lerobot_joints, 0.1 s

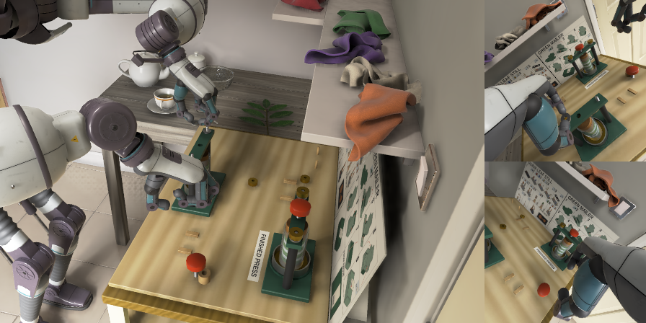R joints 104 70 -77 119 69 -60 32, 687 -276 231, 2 1 -100, 93 37 2, 29, tips 24 24 134, 25 92 135, 8 54 93. L joints 109 46 -83 132 50 -86 78, 608 55 232, 3 -1 -100, -99 14 -3, 7, tips 24 -38 134, 27 -74 136, 9 -55 79. Torso joints 452. Base. Camera 936 -907 841, -16 80 -58, 97 24 6
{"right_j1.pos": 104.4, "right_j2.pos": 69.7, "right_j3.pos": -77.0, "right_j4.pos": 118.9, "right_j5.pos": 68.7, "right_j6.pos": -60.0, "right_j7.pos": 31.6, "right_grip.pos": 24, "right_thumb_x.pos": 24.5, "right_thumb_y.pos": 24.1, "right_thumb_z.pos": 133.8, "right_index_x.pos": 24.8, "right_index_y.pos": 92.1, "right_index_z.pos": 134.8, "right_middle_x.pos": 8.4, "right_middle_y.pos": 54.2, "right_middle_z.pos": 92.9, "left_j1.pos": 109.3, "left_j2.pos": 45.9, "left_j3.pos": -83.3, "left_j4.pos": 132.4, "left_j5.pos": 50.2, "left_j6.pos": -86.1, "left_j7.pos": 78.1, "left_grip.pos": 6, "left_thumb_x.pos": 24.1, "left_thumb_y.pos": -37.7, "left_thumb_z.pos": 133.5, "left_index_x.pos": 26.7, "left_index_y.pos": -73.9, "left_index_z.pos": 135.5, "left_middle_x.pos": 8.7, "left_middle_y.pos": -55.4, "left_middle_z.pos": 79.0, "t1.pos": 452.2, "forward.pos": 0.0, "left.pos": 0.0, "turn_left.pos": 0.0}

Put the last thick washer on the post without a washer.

{"right_j1.pos": 104.3, "right_j2.pos": 69.7, "right_j3.pos": -77.1, "right_j4.pos": 119.0, "right_j5.pos": 68.6, "right_j6.pos": -59.9, "right_j7.pos": 31.6, "right_grip.pos": 24, "right_thumb_x.pos": 24.4, "right_thumb_y.pos": 24.2, "right_thumb_z.pos": 133.9, "right_index_x.pos": 24.8, "right_index_y.pos": 92.1, "right_index_z.pos": 134.7, "right_middle_x.pos": 8.4, "right_middle_y.pos": 54.2, "right_middle_z.pos": 93.0, "left_j1.pos": 109.6, "left_j2.pos": 38.9, "left_j3.pos": -83.6, "left_j4.pos": 129.0, "left_j5.pos": 49.6, "left_j6.pos": -88.6, "left_j7.pos": 80.6, "left_grip.pos": 0, "left_thumb_x.pos": 25.1, "left_thumb_y.pos": -44.7, "left_thumb_z.pos": 130.5, "left_index_x.pos": 27.7, "left_index_y.pos": -67.9, "left_index_z.pos": 132.5, "left_middle_x.pos": 8.7, "left_middle_y.pos": -55.2, "left_middle_z.pos": 78.8, "t1.pos": 452.9, "forward.pos": -0.1, "left.pos": 0.1, "turn_left.pos": 0.0}
